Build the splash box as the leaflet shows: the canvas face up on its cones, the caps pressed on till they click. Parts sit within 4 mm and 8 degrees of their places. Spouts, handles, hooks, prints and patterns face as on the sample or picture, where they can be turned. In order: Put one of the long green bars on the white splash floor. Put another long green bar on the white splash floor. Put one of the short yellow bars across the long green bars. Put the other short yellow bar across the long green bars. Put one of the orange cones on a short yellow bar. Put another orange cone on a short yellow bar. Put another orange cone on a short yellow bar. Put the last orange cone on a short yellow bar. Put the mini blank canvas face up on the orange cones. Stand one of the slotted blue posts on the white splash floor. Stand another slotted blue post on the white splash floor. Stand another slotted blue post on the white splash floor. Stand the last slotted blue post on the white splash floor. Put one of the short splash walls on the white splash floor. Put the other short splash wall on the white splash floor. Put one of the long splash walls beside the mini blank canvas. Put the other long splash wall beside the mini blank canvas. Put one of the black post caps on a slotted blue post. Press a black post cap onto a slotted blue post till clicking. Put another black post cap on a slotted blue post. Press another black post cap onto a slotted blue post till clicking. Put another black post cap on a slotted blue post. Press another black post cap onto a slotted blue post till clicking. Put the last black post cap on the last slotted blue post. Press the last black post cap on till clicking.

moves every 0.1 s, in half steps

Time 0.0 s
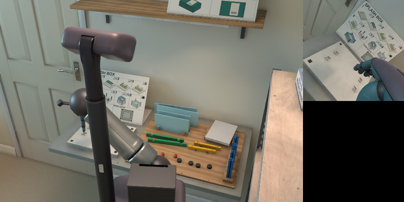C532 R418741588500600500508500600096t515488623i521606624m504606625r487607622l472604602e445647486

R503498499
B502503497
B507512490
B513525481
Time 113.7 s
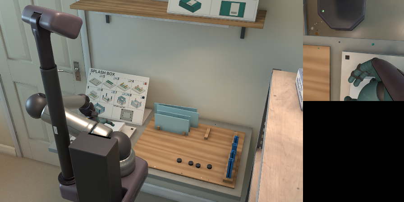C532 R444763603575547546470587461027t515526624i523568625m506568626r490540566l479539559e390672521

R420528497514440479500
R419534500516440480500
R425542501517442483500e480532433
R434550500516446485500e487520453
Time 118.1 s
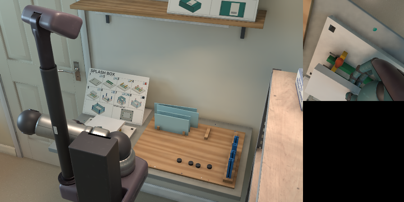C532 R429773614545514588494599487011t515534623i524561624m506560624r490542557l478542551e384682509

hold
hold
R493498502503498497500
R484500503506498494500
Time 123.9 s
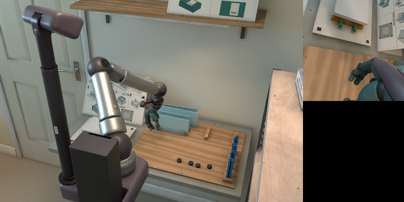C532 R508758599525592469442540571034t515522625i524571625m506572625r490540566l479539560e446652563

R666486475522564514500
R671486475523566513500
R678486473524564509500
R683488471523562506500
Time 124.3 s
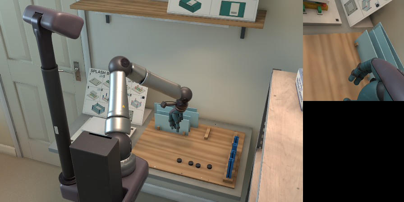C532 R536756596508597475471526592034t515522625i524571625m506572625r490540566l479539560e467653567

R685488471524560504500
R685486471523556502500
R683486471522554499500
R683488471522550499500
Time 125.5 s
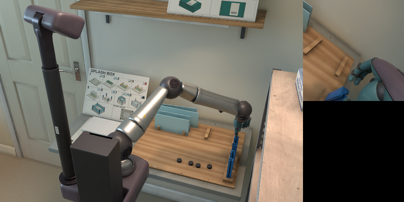C532 R611754585499600499534501594034t515522625i524571625m506572625r490540566l479539560e522673558

hold
hold
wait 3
R496498499
R494496500
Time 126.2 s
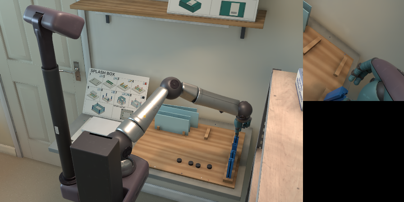C532 R611754585500600500535500594034t515522625i524571625m506572625r490540566l479539560e522674558

hold
hold
hold
R499512497
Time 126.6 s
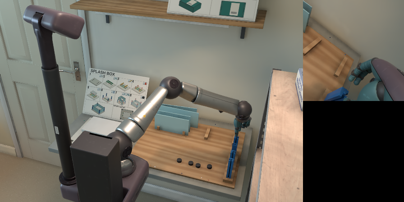C532 R611754586500600500535500594034t515522625i524571625m506572625r490540566l479539560e522674558

R499528497
R499544496
R499552497
R499552497
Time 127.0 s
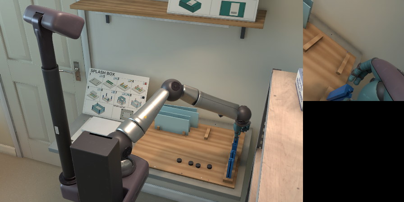C532 R611762585499600500535500594034t515522625i524571625m506572625r490540566l479539560e523677558

R499544497
R499528497
R496514499
hold
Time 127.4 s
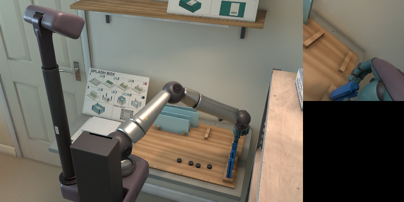C532 R611766585500600500535500594034t515522625i524571625m506572625r490540566l479539560e524680558

Rt500507500i500495500m500494500
Rt500512500i500489500m500488500
Rt500504500i500496501m500497500
Rt500509498i499496499m500496498r500500499l500501499
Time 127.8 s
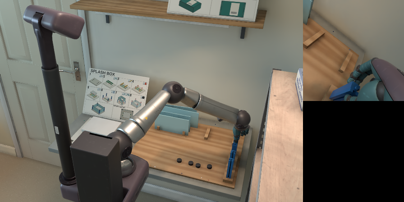C532 R611767585500600500535500594021t515529625i524565626m506565626r490540566l479539560e524680558

Rt501519493i499493497m499492496r500500497l501500497
Rt503528489i498487495m499487494
Ri498486496m499487495r500500497l501500497
Rr500500497l501500497
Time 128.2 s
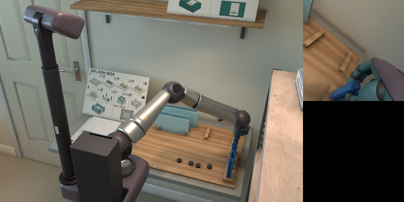C532 R611767585500600500535500594016t515533624i523564625m506564624r490540563l479539556e524680558

hold
Rr500500497l500500498
Ri499487495r500500497l500500498
hold
Rt502524490r500501497l500501498
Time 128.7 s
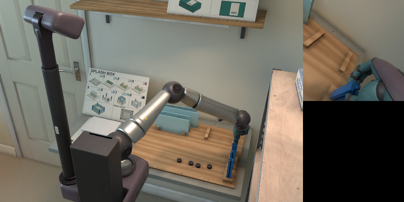C532 R611767585500600500535500594016t515532624i524564625m506564625r491540559l479539553e524680558

R499488497
R499472497
R491458497r499501499l500501499
R476452496
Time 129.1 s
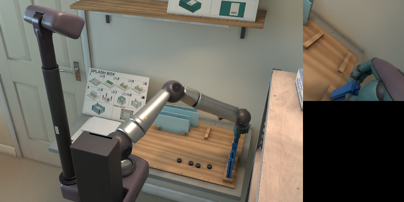C532 R611763585500600500535500594016t515532624i524564625m506564625r490541557l479540552e524678558

R450460492502496501500e458458515
R416470485502490501500r500502499l500501500e444448520
R384482479504484501500
R356488474504478501500
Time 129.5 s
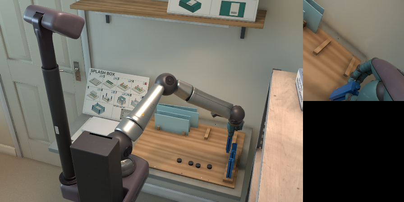C532 R600758583500600501530499595016t515532624i524564625m506564625r490543556l478542551e515669561

R341494470505474504500
R334498470505472504500
R333500469507468505500
R333500469506466506500
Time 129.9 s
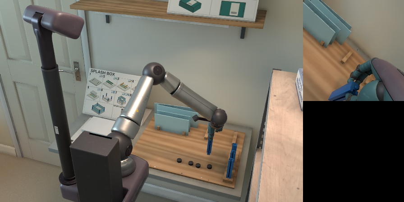C532 R573757579498600504515496599016t515532624i524563625m506564625r490543556l478542551e502657561

R332500471506464506500e435450491
R332502471505464508500e437456492
R330502475505462508500
R331502479505460508500
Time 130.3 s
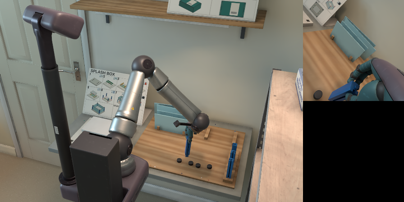C532 R545758574494600507495493600016t515532624i524563625m506564625r490543556l478542551e492648560

R332500488505460508500
R332500494505460508500
R331500503505458510500e433470486
R333502510505458510500e430476487
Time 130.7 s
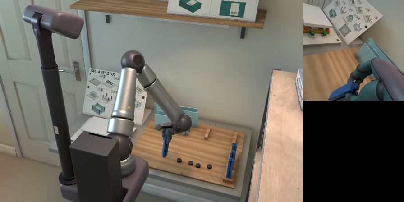C532 R516758574488599508473489596016t515532624i524563625m506564625r490543556l478542551e481642557

R334502517503458510500e428480489
R336502524503458510500e426480486
R336500530503458510500e429484485
R338500537503458510500e431488484
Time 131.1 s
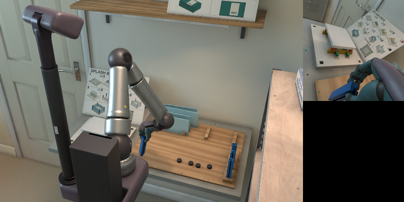C532 R488758578481598506451485586016t515532624i524563625m506564625r490543556l478542551e468638554

R341500545502460511500e433494486
R343500552502460511500e433500491
R345500559500460511500
R346500566501462509500
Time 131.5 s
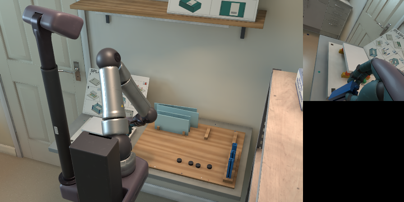C532 R464759585475597502435482574016t515532624i524563625m506564625r490543556l478542551e457638552

R349500571501464509500
R352500574501464509500
R353500577500466511500e446532519
R353500577499468508500e445540523
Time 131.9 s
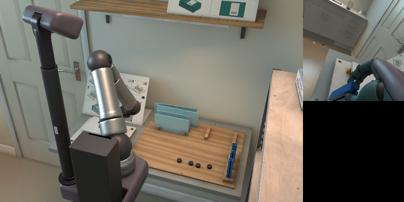C532 R436759599470595495420478556016t515532624i524563625m506564625r490543556l478542551e448641554

R353500577499470508500m500487494e446546525
R353502577499470508500e450552527
R360504575499474508500e453556530
R371506568500478506500
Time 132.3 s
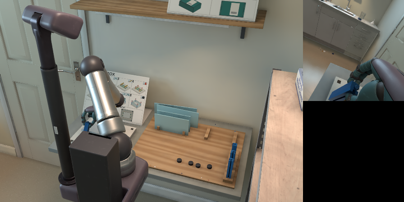C532 R411760612468594488412475541016t515532624i524563625m507563624r490543556l478542551e439649558

R393510555501484504500
R422514540501490503500
R451512525
hold
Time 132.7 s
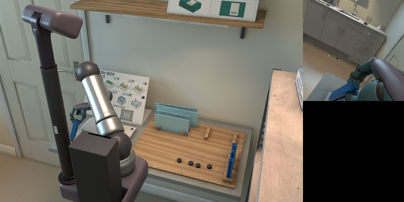C532 R395762620467593485410474534016t515532624i524563625m507563624r490543556l478542551e434657562

R492502504
hold
hold
hold
hold
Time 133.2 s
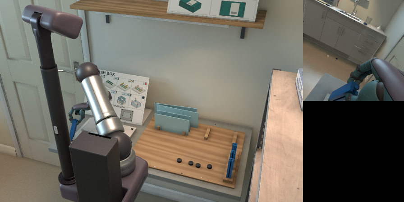C532 R394762621467593485410473535016t515532624i524563625m507563624r490543556l478542551e433658562

hold
R503498497
R506498496
hold
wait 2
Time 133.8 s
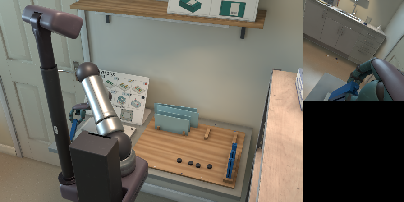C532 R395762620467593485410473535016t515532624i524563625m507563624r490543556l478542551e434658562

hold
R503504497499504504500
R507510498498508506500
R507514498
R504512499t504524491
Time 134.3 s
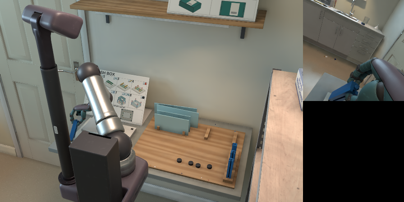C532 R395764621464592486412472538016t515532624i524563625m507563624r490543556l478542551e435659563

R504508499
R506504500
R510500502
R512500502
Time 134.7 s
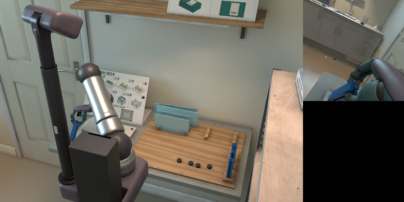C532 R396765621464592486412472538016t516532624i524563625m507563624r490543556l478542551e435660564

R508498501501500498500
R501498496502500494500
R488494491507500488500
R479494486510500478500
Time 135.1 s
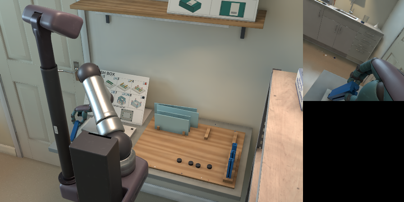C532 R396765621467593487411474538016t516532624i524563625m507563624r490543556l478542551e434659563

R468492482512500472500t502525490i498488496
R464494481514500467500
R461494479517500466500
R461496479516500468500
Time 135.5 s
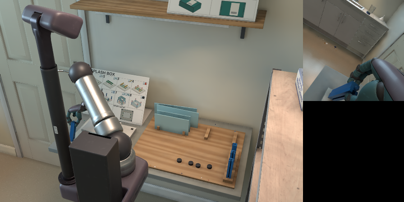C532 R391765619483598494408487536016t516532624i524563625m507563624r490543556l478542551e426654555

R466500481514500473500
R472502483509500480500
hold
R492504493502500494500
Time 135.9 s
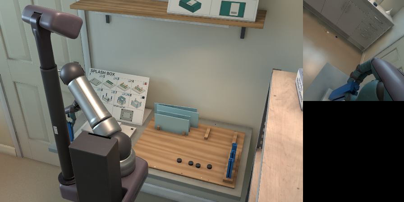C532 R386764617496600500407496536016t516532624i524563625m507563624r490543556l478542551e420651548

hold
hold
hold
R499506496501496498500t502530487i498486495m499485493
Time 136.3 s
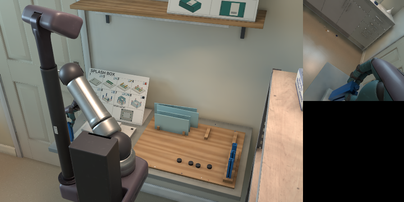C532 R386764617497600501407497536016t516532624i524563625m507563624r490543556l478542551e420652547

R499512496501494496500t504538481i497482493m499481490
R499518496501494498500t504539480i497481493
R499522496
R501524496500498500500
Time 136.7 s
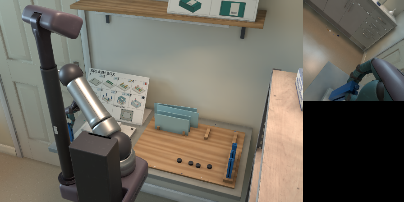C532 R386766617498600501406498533015t516532624i524563624m510563624r490543556l478542551e419652548

R502530494
R504532495
R504530495
R504526495
